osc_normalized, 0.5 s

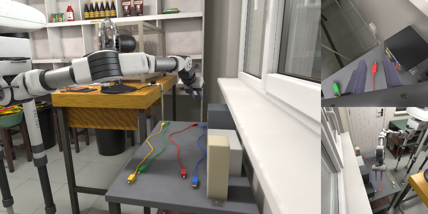R 816 480 902, 21 63 -75, 95 -31 1, 30. Base. Camera 927 -535 1095, -28 93 -23, 96 28 -3

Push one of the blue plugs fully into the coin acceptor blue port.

[0.001, 0.001, -0.312, 0.000, 0.000, 0.000, 0.46, 0.000, 0.000, 0.000]
